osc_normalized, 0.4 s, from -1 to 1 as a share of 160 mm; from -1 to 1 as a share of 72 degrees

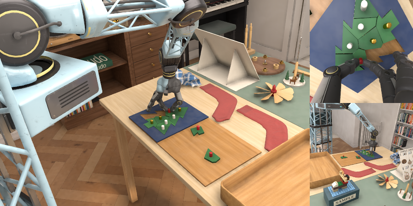R 778 136 44, -4 7 -100, -37 92 7, 6, tips 0 -17 175, 30 97 176, 0 13 178, -30 94 176. Camera -253 -632 861, 66 55 -52, 59 -80 -9

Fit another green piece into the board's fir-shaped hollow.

[-0.001, 0.000, -0.005, 0.000, 0.000, 0.000, 1.00, 0.000, -0.038, 0.024, 0.000, 0.000, 0.000, 0.000, 0.051, 0.041, 0.000, 0.000, 0.000]
